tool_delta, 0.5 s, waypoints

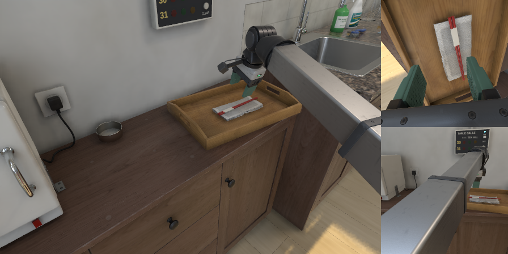R 168 368 765, -17 95 28, -50 -32 80, 60. Camera 530, -2 57 82, 100 3 0

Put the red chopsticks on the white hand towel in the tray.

R504498489508500501500
